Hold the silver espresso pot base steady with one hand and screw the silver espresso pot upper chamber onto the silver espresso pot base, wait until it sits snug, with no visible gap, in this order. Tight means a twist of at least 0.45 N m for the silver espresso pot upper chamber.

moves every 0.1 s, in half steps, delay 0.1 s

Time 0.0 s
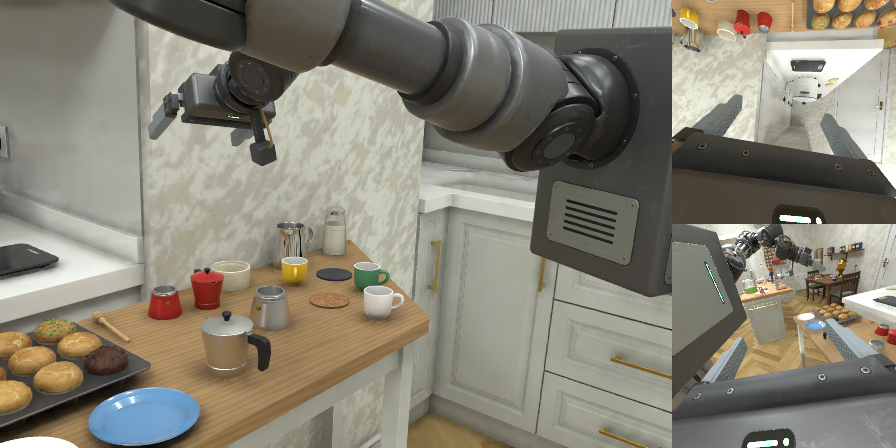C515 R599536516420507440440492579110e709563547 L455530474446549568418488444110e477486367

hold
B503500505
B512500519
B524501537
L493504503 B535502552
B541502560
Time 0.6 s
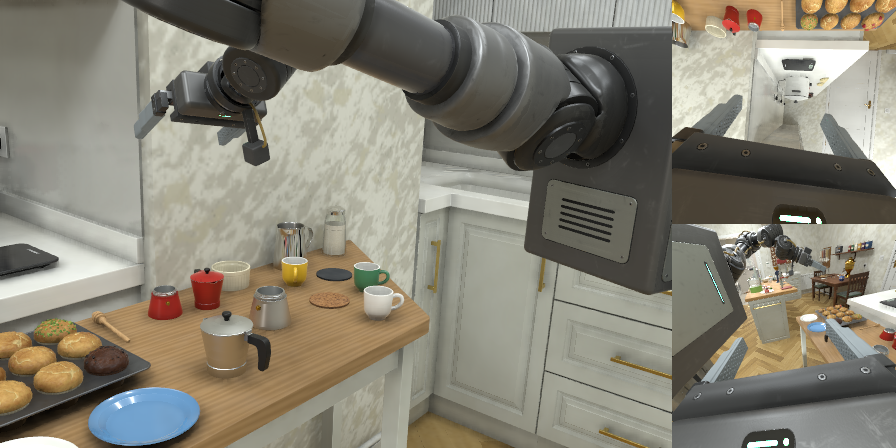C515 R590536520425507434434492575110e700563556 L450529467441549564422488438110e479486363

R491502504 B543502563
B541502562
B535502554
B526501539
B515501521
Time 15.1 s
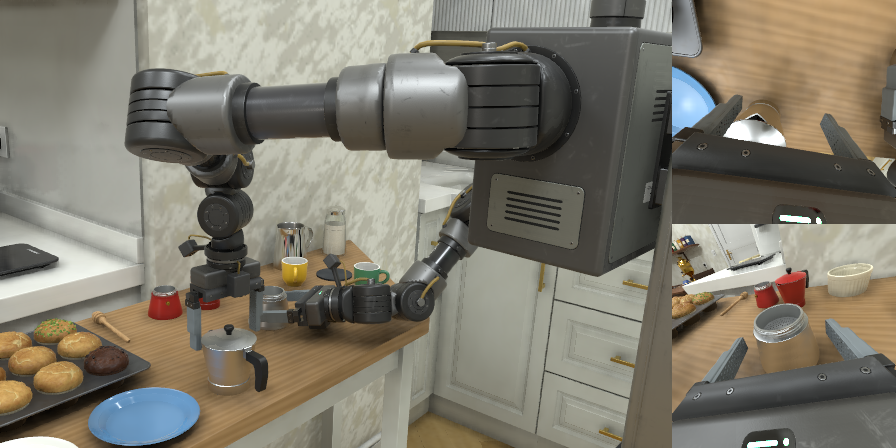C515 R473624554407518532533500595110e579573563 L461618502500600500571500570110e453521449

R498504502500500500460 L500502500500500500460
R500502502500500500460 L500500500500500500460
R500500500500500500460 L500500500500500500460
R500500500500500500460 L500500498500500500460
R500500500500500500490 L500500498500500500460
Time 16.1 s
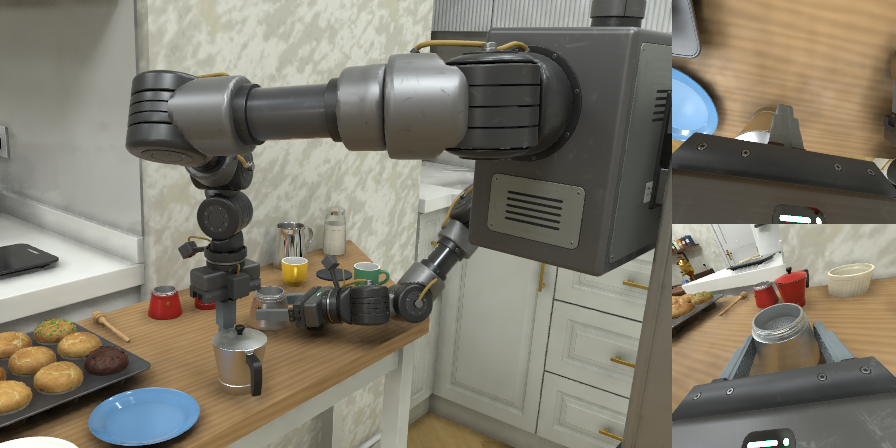C515 R473624554407518532533500595078e579573562 L461619502500600500572500570000e453522449

L499488506
L496474511500500500540e500478508
L496458509500500500540e499466506
L500448502500500500540
L506444489500500500540
L511448476500500500540
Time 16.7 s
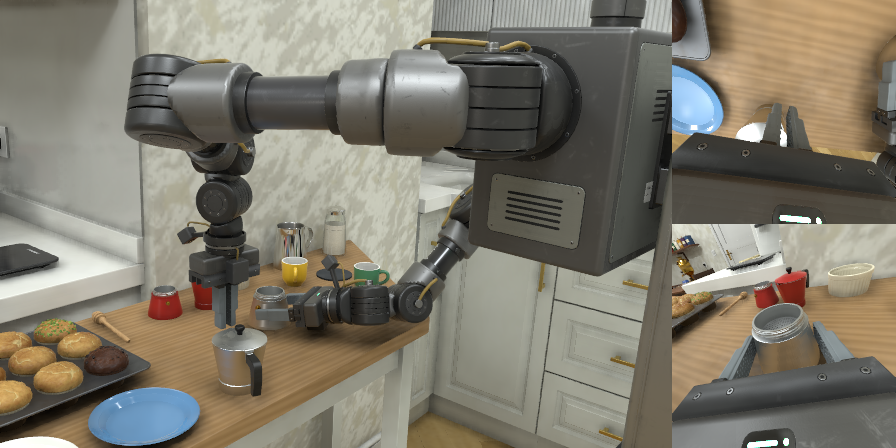C515 R473624554407518532533500595078e579573562 L461611503500600500572500570016e452516449

L517460465500500500540
L523476458500500500540
L525492456500500500540
L523506458500500500536
L517522467
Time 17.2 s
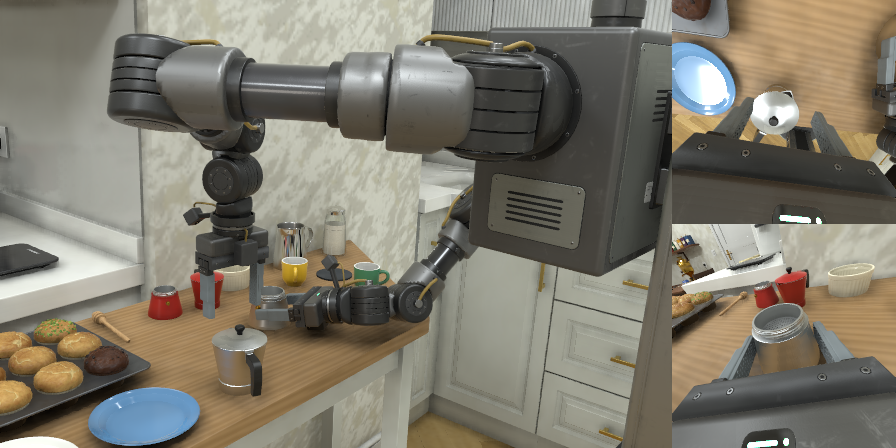C515 R473624554407518532533500595078e579573562 L465602494500600501572500570088e450511440

L513534478
L506542491
L502544498e502522509
L500544502
L500542500
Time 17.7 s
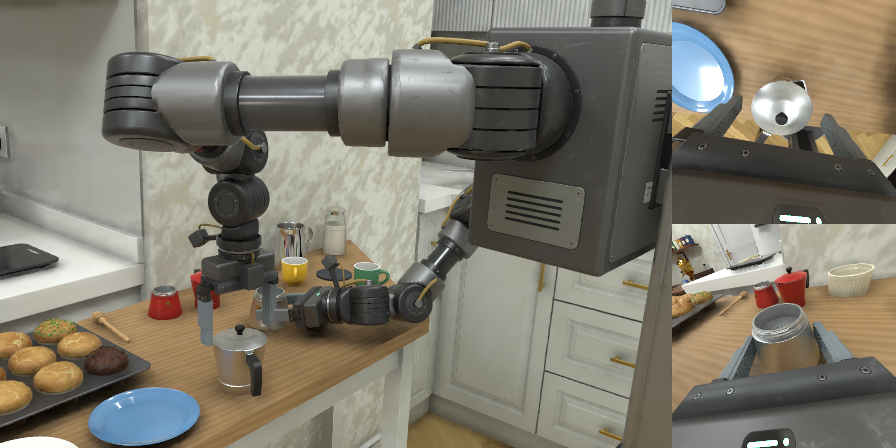C515 R473624554407518532533499595078e579573562 L468611489500600500571500570110e450517438

L500532500
L500520500500500500460
L500510500500500500460
L500506500500500500460
L500502500500500500460
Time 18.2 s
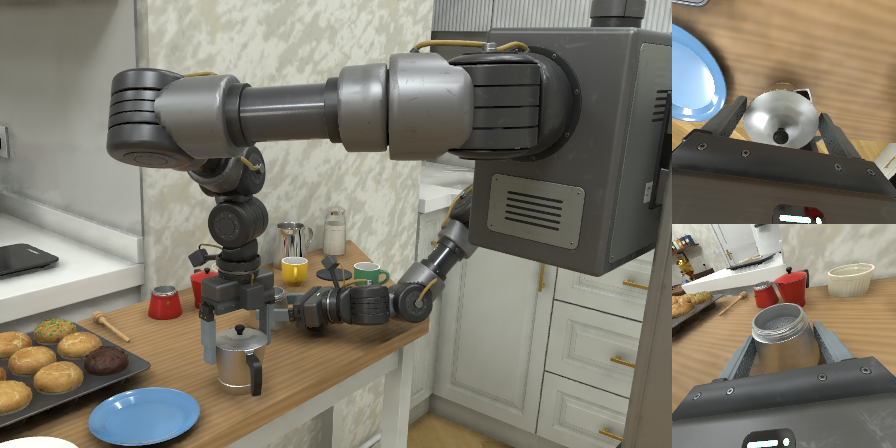C515 R473624554407518532533500595078e579573562 L468618489500600500572500570091e450521439

L502502500500500500490
L502502500500500500490
L502502500500500500490
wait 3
L502492502500498500500
L501476504
L500448510500494498500
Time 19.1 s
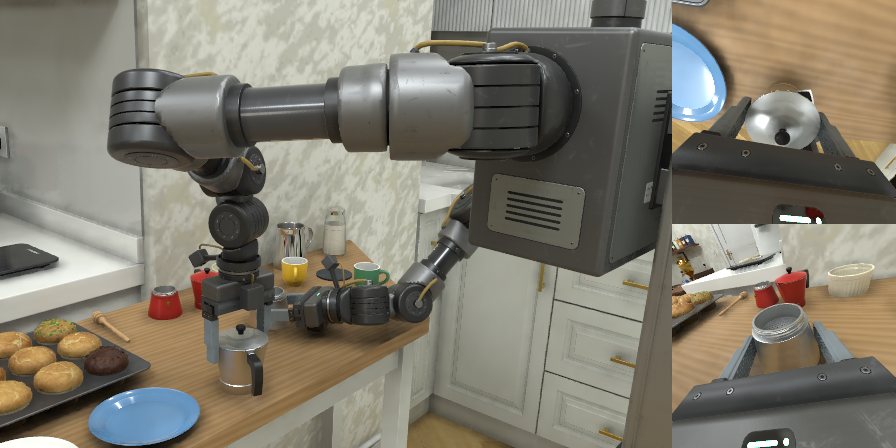C515 R473624554407518532533499595078e579573562 L468618489500600500571500570087e450521439

L502426519500492498500
L507416538500488500500e505440527
L508422563500486500500e515428558
L511438588498484500500e522442580
L512458602498486500500e531466590
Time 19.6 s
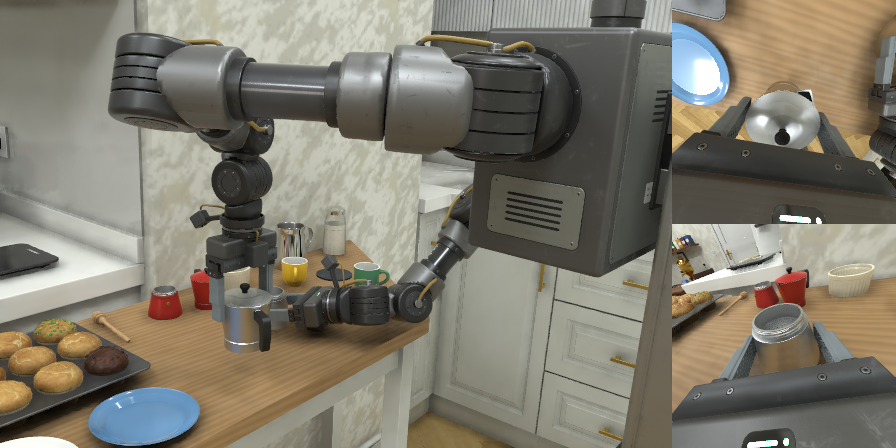C515 R473624554407518532533499595078e579573562 L469601497500600501565499576087e451509444

L513476609500486500500e538488595
L512484611500488500500e542496594
L513490609502488500500e548500594
L514496611502490500500e560502598
L514500611502490502500
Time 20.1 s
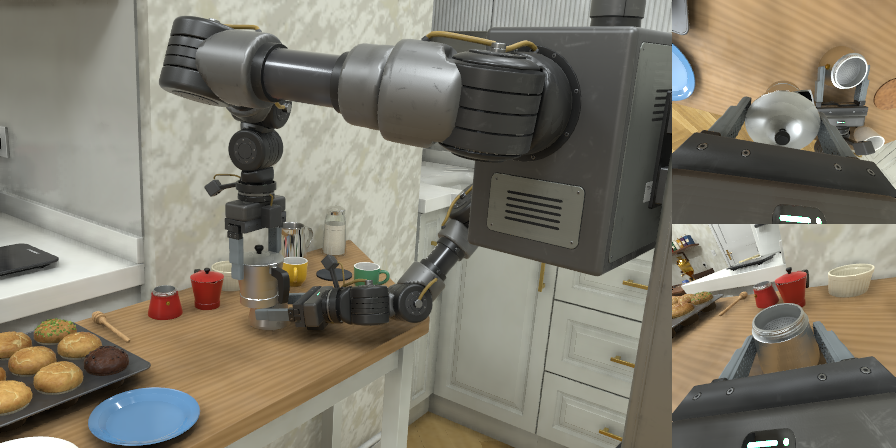C515 R473624555407518532533499595078e579573562 L472595525501600500555500583087e461505469

L513504609500490502500
L512508592500492500500
L510510573502494500500
L505510548
L501508527502498500500
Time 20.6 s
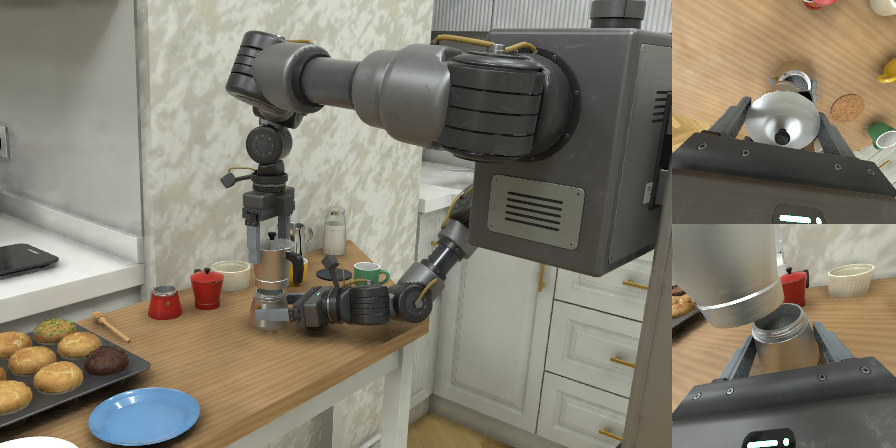C515 R473624555407518532533500595078e578573562 L475596550501600500548500587087e479508492

L500510512
L499512504
L500510500
L500506498
hold
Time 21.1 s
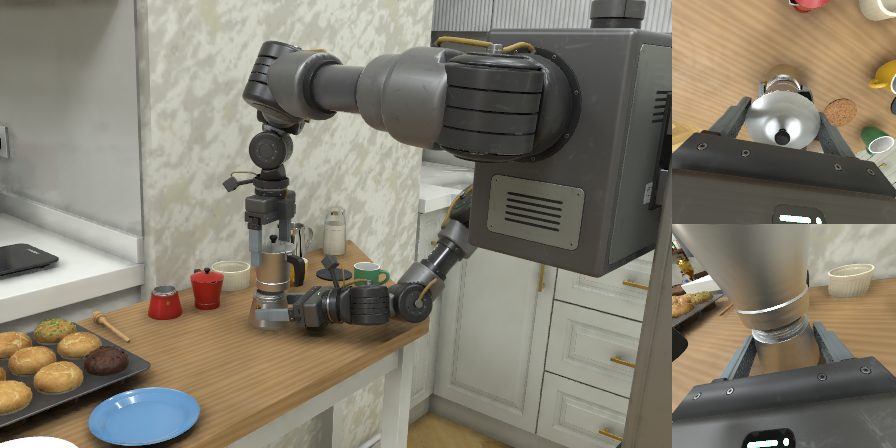C515 R473624555407518532533499595078e579573562 L475599554501600501548499588087e484511496

L500500500
hold
L500500500
hold
L498498500
L496498501
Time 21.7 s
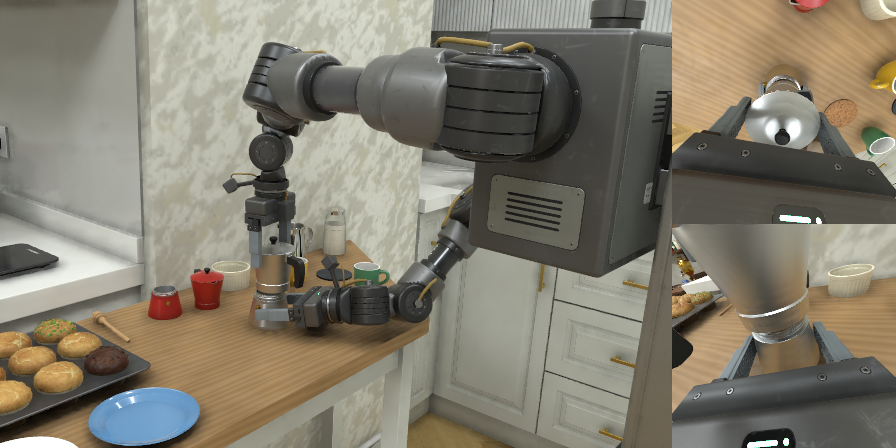C515 R473624555407518532533499595078e579573562 L475600554501600501548499588087e483512496

L495500503
L495504503
L495508503
L498510502
L500510500
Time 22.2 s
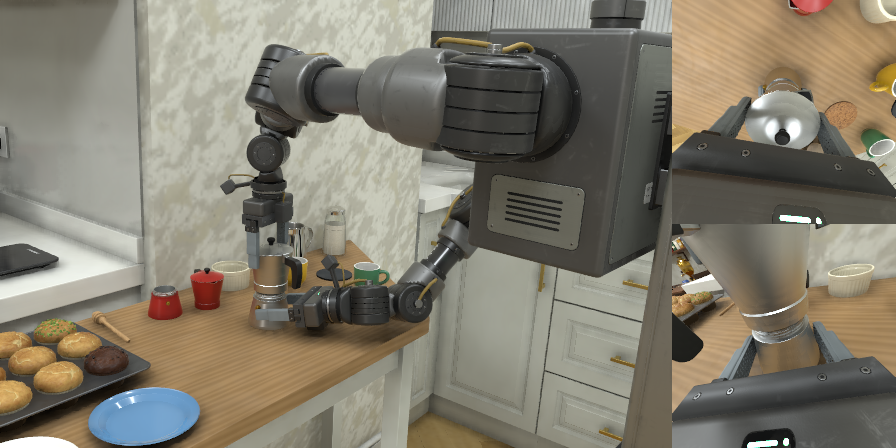C515 R473624555407518532533499595078e579573562 L473600554501600501548499588087e485513497

L500508500
L500508500
L500508500
R500500500500500500500 L500498500
hold
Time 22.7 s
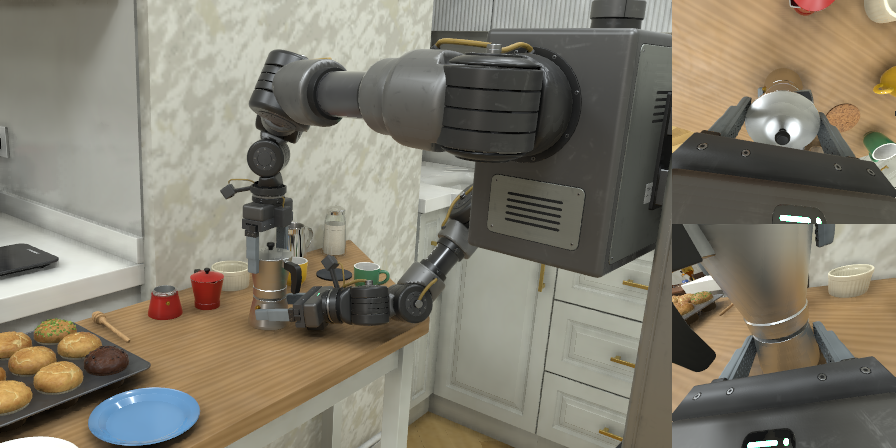C515 R473624554407518532533499595078e578573562 L473603554500600500548500588087e486514497

hold
hold
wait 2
L500498502500502500500
L502500502500522500500
L502502502500546500500
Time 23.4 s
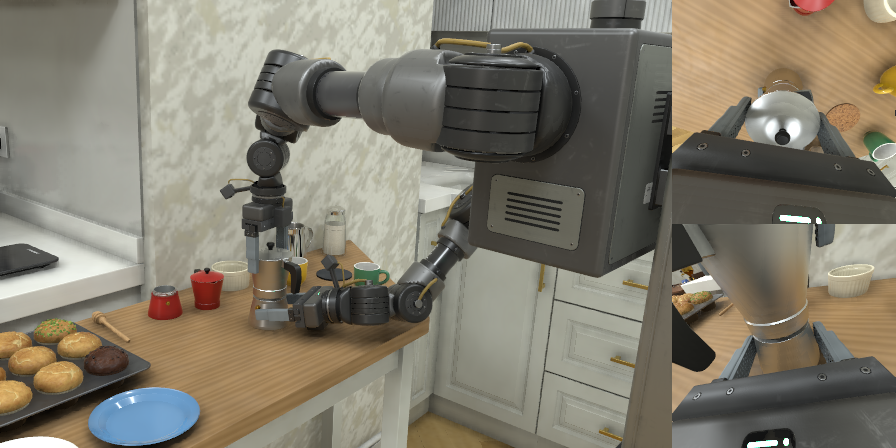C515 R473624555407518532533499594078e578573562 L473603554500600500549500587087e485514497

L504504503502568500500
L504504503500580500500
L504502503500586498500
L504502501500586498500
L504502501500586500500
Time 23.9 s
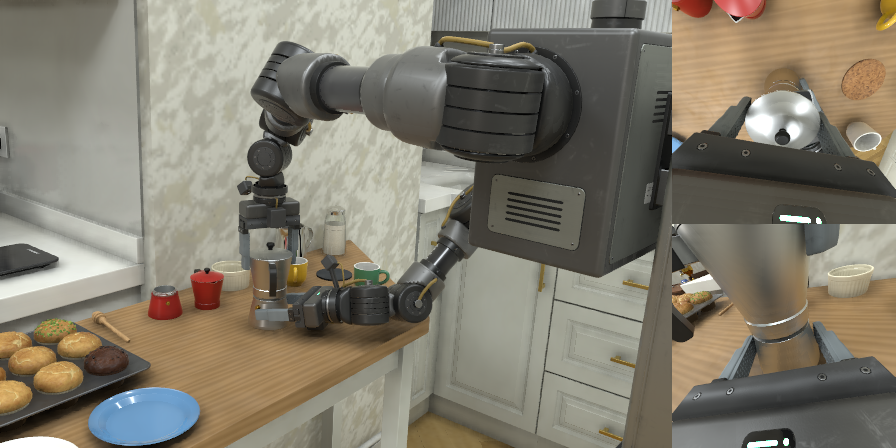C515 R473624555407518533533499594078e578573562 L474603555500600500592500540087e487512498

L506504501500586500500
L504504499500586500500
L504502499500586498500
L505502497500586498500
L505502497500586500500
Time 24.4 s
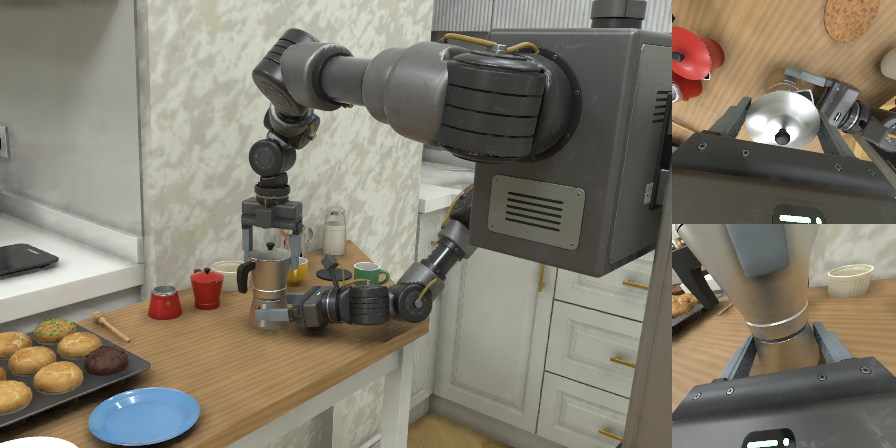C515 R473624555407518533533499594078e578573562 L475603555500600500593500464087e487507499

L503502496500586500500
L503502496500586500500
L501502496500586500500
L501502496500586500500
L499502496500584500500
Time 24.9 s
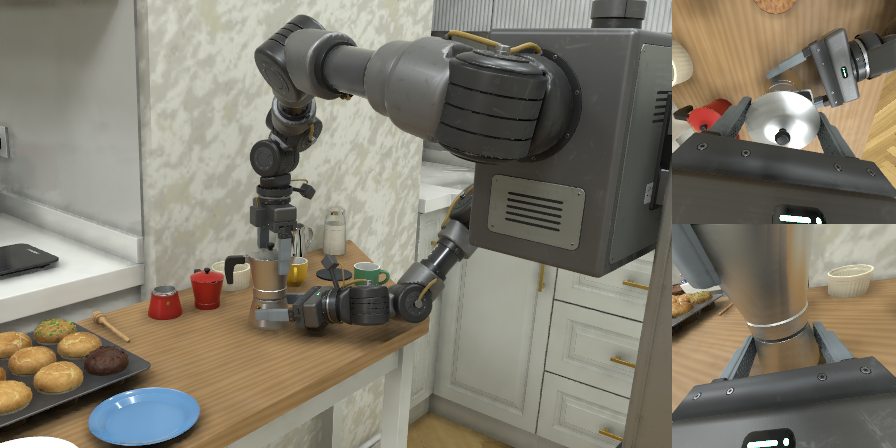C515 R473624555407518533533499594078e578573562 L476603554500600500542500409087e488502499

L499502496500586500500
L499502496500586500500
L497502495500586500500
L497502495500586500500
L495500495500586500500
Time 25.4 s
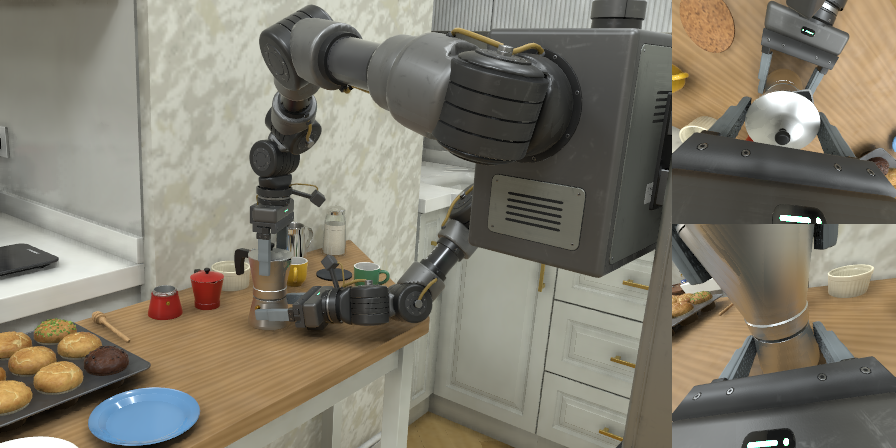C515 R473624555407518533533499594078e578573562 L476603553500600500467500406087e490498499

L495500497500586500500
L495502497500586500500
L495502497502586502500
L494502499502586500500
L494502499500586500500
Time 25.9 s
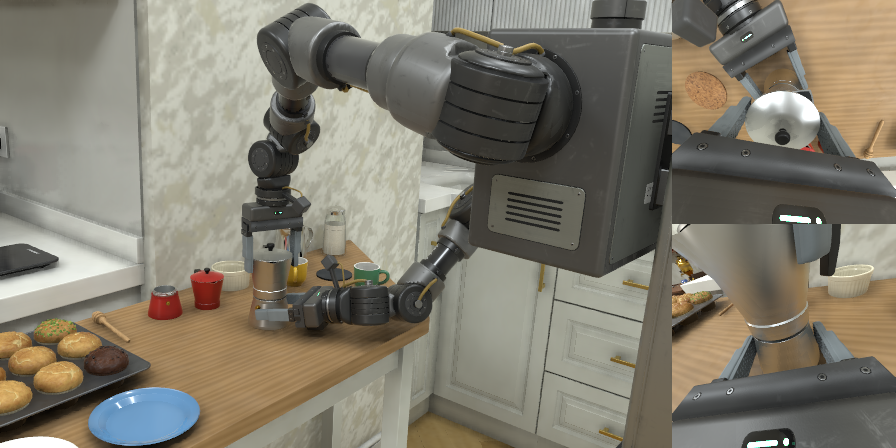C515 R473624555407518533533499594078e578573562 L475603552500600500410500456087e489498498

L494502501500586500500
L494502501500586500500
L494502501500586500500
L495502503502586500500
L495502503502586500500
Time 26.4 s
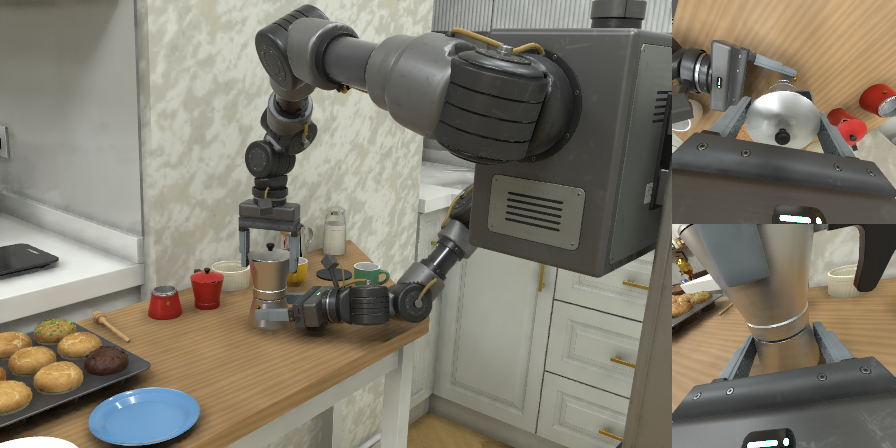C515 R473624555407518533533499594078e578573562 L474603552500600500403500524087e488498498

L495502503500586500500
L495502503500584500500
L497502505500586500500
L497502505500584500500
L499502504500578500500
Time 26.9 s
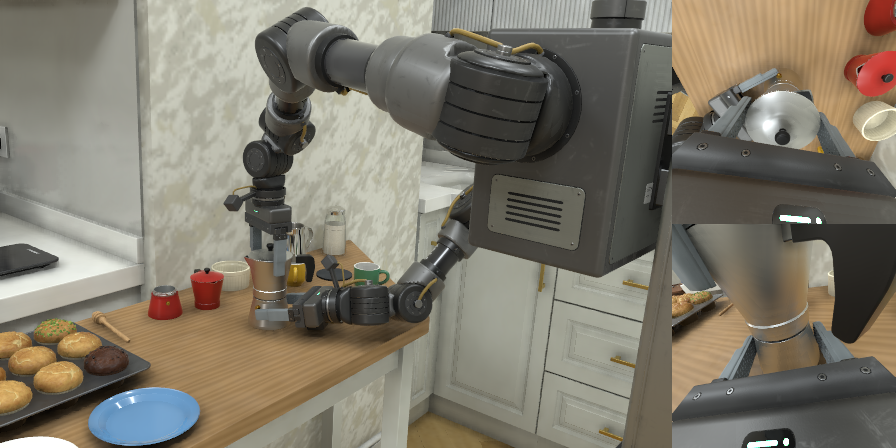C515 R473624555407518533533499594078e578573562 L473603553501600500453500588087e488499498

L499502504500566500522
L499502504500546500500
L500502502500526500500
L500502500500512500500
hold
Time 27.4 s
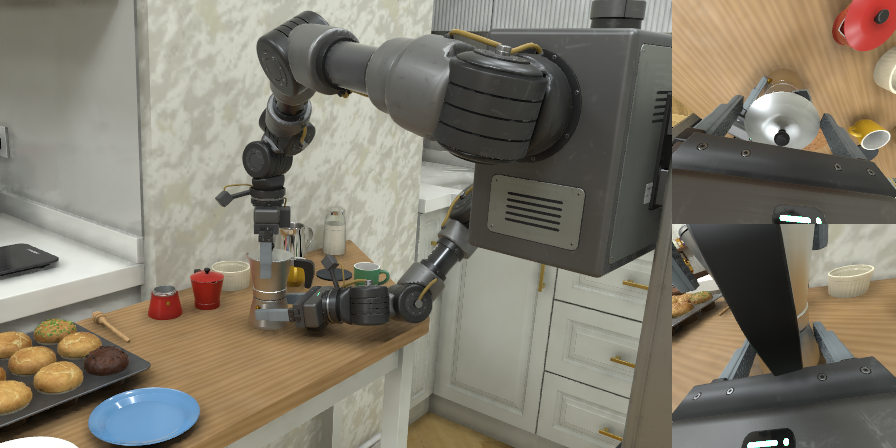C515 R473624555407518532533499594078e578573562 L473604554501600500495500600109e489500499

hold
hold
hold
L500482500500492500500e493496494
L500466500500480500500e488490489
L502458500500460500500e482494486
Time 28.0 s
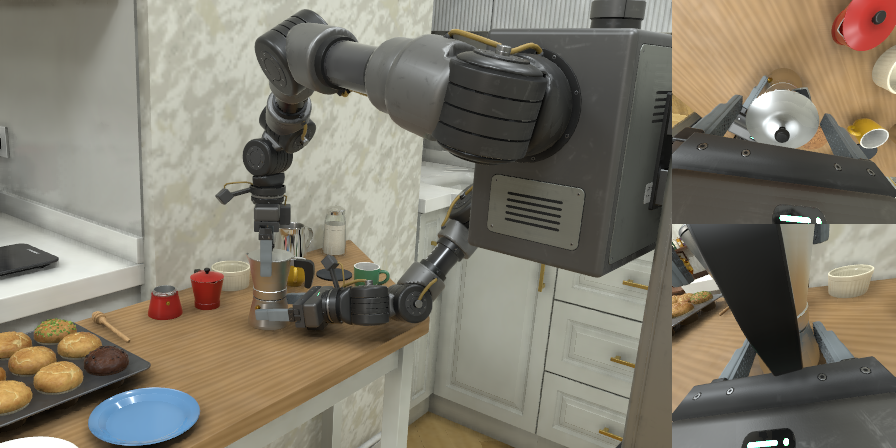C515 R473624555407518532533499594078e578573562 L473601554501600500492500600109e488500498

L504464501500438500500e482508488
L502476500500412500500e482528490
L502488498500394500500e485534493
L502496498498386500500e492528498
L502498498498382500500
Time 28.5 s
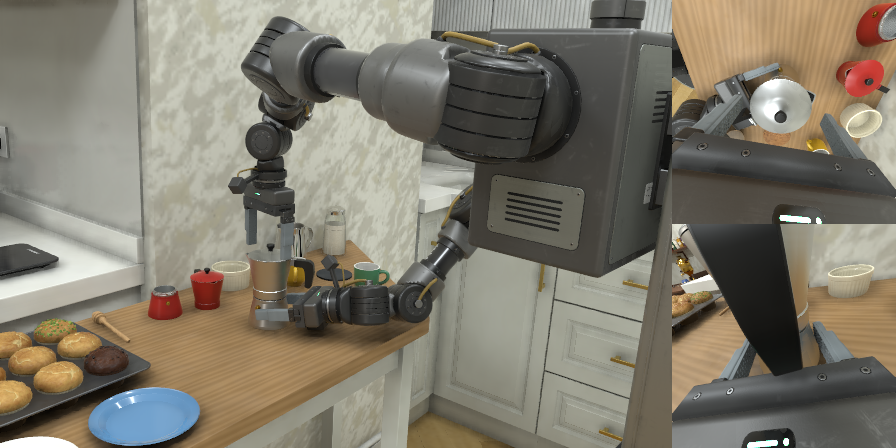C515 R473624555407518532533499595078e578573562 L473595554500600501437499577109e484503495

L504502499500382500500
L502500500500382502500e496508499
L502500498498382500500
L504498501500382500500e502498502
L504500501500382500500e500498502
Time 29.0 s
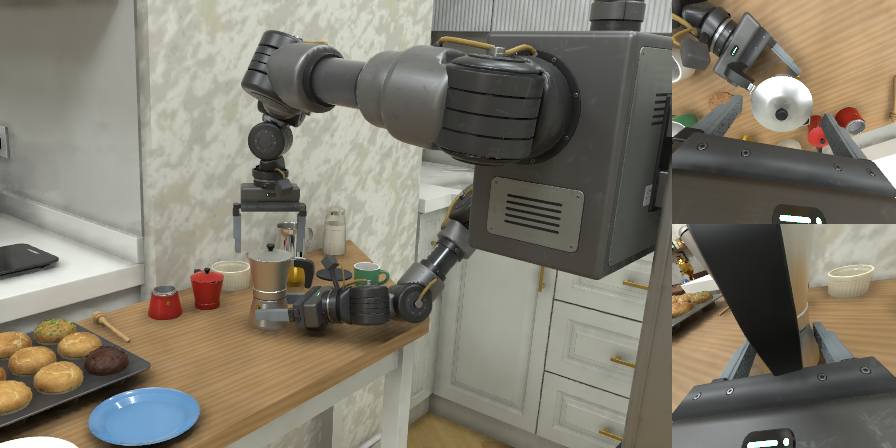C515 R473624555407518532533499594078e578574562 L474594554500600500404500473109e483507495

L502500498500382502500e502494500
L502502498500382500500e500502500
L500498500500382500500e500500500
L500498500500384500500e504498501
L500502498500384500500e502500500
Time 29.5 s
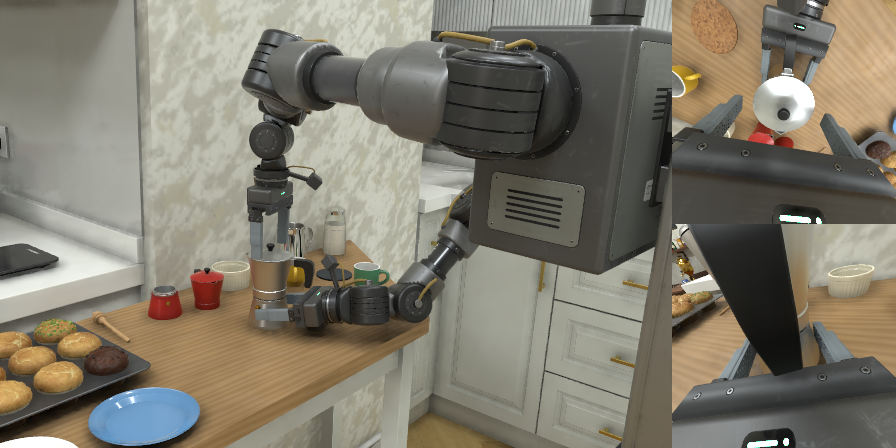C515 R473624555407518532533499595078e578573561 L475594554500600500467500406109e483507495

L500498500500382500500e502500500
L500498500500382500500e502502500
L500502498500384500500e504502499
L500498500500382500500e498498500
L500500500500380500500e504496501
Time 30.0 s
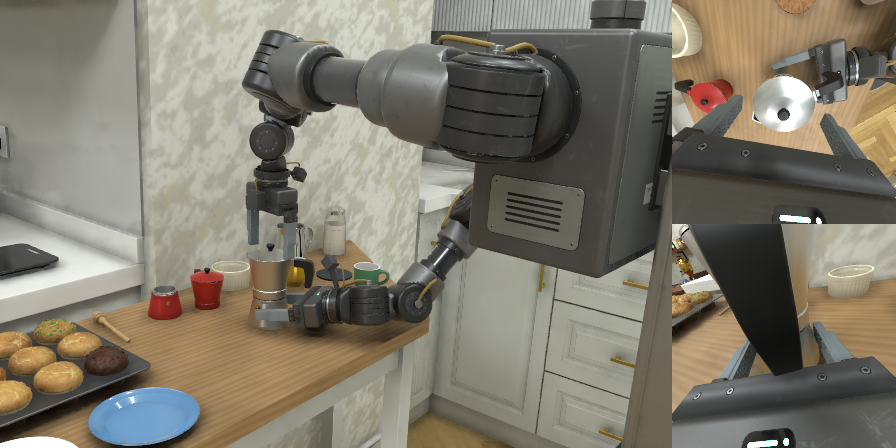C515 R473624555407518532533499594078e578573562 L475594553500600500573500432109e484507496

L500502500500384500500e504502501
L500500500500384500500e498500500
L500502500500386500500e498504500
L500516500500396500500
L502534498500412500500e499526504
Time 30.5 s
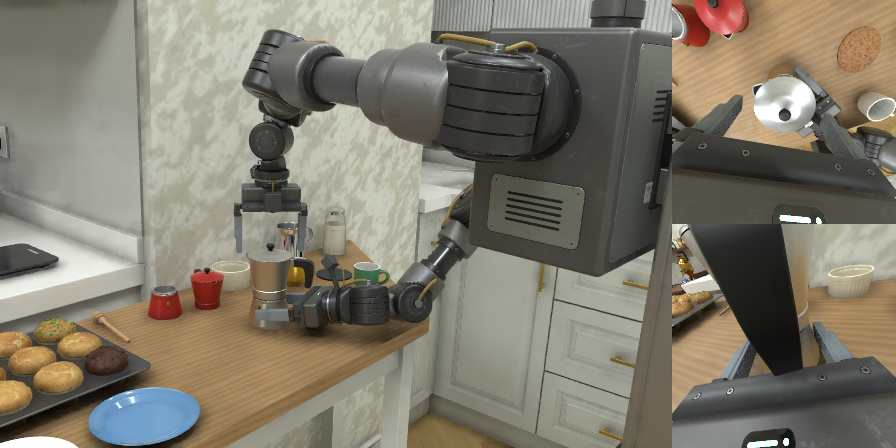C515 R473624555407518532533499595078e578573562 L475595553500600500596500528109e484507496

L500542500500436500500e504528503
L500538500500460500460
L500526500500480500460
L500510500500492500460
hold
